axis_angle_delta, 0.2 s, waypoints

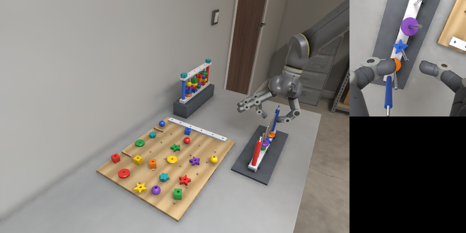R 483 -295 136, 13 21 -97, 97 20 17, 36, tips 0 -31 158, 30 124 157, 0 29 160, -30 125 157. Base. Camera 469 536 595, 40 -76 -52, -88 -47 1

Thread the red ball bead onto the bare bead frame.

position: 2.5 1.3 3.3; rotation: 0.00 0.00 1.00 1.5; gripper: 3.8; thumb: 0.0 -0.1 0.0; middle: 0.0 0.1 0.0; ring: 0.0 -0.1 0.0
base: 0.0 0.0 0.0
